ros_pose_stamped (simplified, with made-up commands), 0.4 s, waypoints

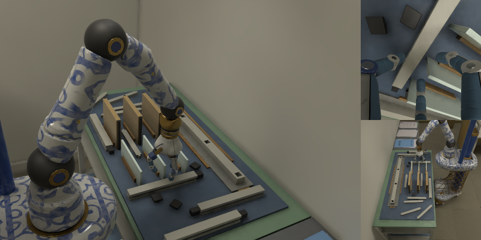R 430 80 83, 0 0 -100, 0 100 0, 60, tips 0 -38 147, 33 19 147, -33 19 147. Base. Camera 6 -690 818, 44 74 -51, 88 -46 9
pose: {position: {x: 0.4297, y: 0.0804, z: 0.0828}, orientation: {x: 0.000, y: -1.000, z: -0.002, w: 0.002}}
gripper: {position: 0.0600}
thumb: {thumb_x: 0.0000, thumb_y: -0.0384, thumb_z: 0.1466}
index: {index_x: 0.0326, index_y: 0.0190, index_z: 0.1468}
middle: {middle_x: -0.0328, middle_y: 0.0190, middle_z: 0.1467}
base: {forward: 0.0000, left: 0.0000, turn_left: 0.000}

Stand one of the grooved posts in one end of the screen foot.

pose: {position: {x: 0.4303, y: 0.0807, z: 0.0433}, orientation: {x: 0.000, y: -1.000, z: -0.002, w: 0.000}}
gripper: {position: 0.0604}
thumb: {thumb_x: 0.0000, thumb_y: -0.0367, thumb_z: 0.1466}
index: {index_x: 0.0311, index_y: 0.0180, index_z: 0.1468}
middle: {middle_x: -0.0314, middle_y: 0.0181, middle_z: 0.1467}
base: {forward: -0.0002, left: -0.0003, turn_left: 0.000}
